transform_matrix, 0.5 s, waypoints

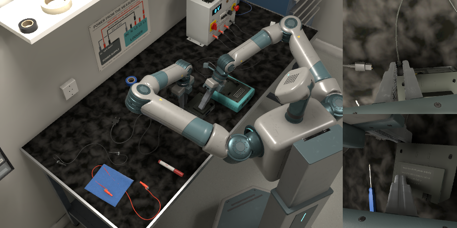R 470 176 61, -7 52 -85, 35 -79 -51, 0. L 547 242 24, 0 0 -100, 47 -88 0, 14. Base. Camera -600 790 1501, 59 -25 -77, -42 -91 -3
right matrix: 0.932 0.354 -0.073 0.470 0.339 -0.787 0.515 0.176 0.125 -0.505 -0.854 0.061; gripper: 0.000
left matrix: 0.883 0.468 -0.004 0.547 0.468 -0.883 -0.001 0.242 -0.004 -0.001 -1.000 0.024; gripper: 0.014
base: 0.000 0.000 0.000

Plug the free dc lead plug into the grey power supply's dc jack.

right matrix: 0.934 0.349 -0.073 0.470 0.335 -0.790 0.514 0.177 0.122 -0.504 -0.855 0.052
left matrix: 0.877 0.481 0.000 0.549 0.481 -0.877 0.002 0.242 0.001 -0.002 -1.000 0.025; gripper: 0.011
